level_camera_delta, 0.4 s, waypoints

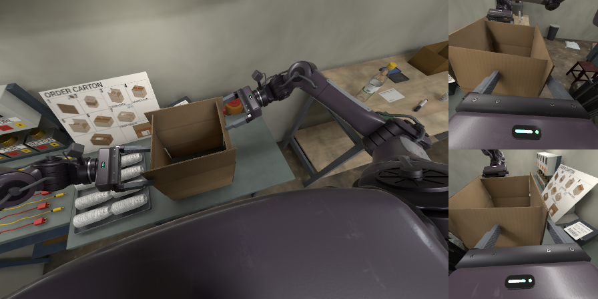R -1 438 392, -90 34 -26, -28 0 96, 102. L -223 439 197, 90 34 27, 28 0 -96, 102. Base. Head -17 60. Camera 714, 0 87 50, 100 0 0

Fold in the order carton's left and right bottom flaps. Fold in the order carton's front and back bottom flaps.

R476525492499500503499 L525524505501500497499 B500500500
